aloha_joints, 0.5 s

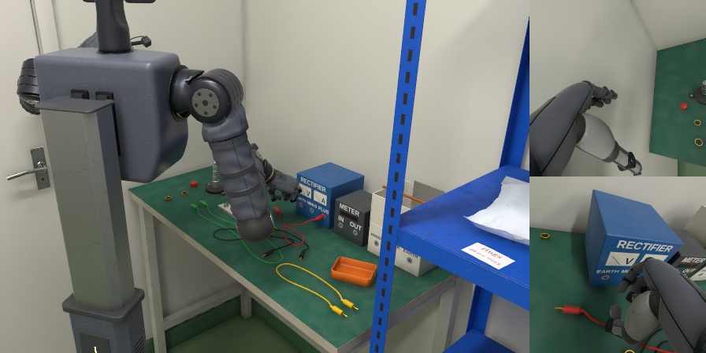R joints 2 15 -18 105 -26 -83 91, 502 -279 76, 31 5 -95, 41 -91 9, 10, tips 17 29 106, 17 65 108, 7 44 74, -10 40 66, -22 39 59. L joints 60 45 -35 111 50 -100 40, 560 251 404, 0 0 -100, -100 0 0, 96, tips 15 12 123, 21 -106 124, 4 -106 125, -13 -107 122, -28 -104 102. Torso joints 873. Base. Camera -917 -641 785, 88 27 -39, 29 -96 0
[1.039, 0.789, -0.602, 1.939, 0.879, -1.754, 0.692, 1.00, 0.015, 0.012, 0.123, 0.021, -0.106, 0.124, 0.004, -0.106, 0.125, -0.013, -0.107, 0.122, -0.028, -0.104, 0.102, 0.028, 0.268, -0.313, 1.840, -0.447, -1.447, 1.581, 0.11, 0.017, 0.029, 0.106, 0.017, 0.065, 0.108, 0.007, 0.044, 0.074, -0.010, 0.040, 0.066, -0.022, 0.039, 0.059, 0.873, 0.000, 0.000, 0.000]

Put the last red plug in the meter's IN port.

[1.037, 0.791, -0.601, 1.939, 0.880, -1.752, 0.692, 1.00, 0.015, 0.012, 0.123, 0.021, -0.106, 0.124, 0.004, -0.106, 0.125, -0.013, -0.107, 0.122, -0.028, -0.104, 0.102, 0.030, 0.354, -0.376, 1.757, -0.344, -1.204, 1.479, 0.11, 0.017, 0.029, 0.106, 0.017, 0.065, 0.108, 0.007, 0.044, 0.074, -0.010, 0.040, 0.066, -0.021, 0.039, 0.058, 0.873, 0.000, 0.000, 0.000]
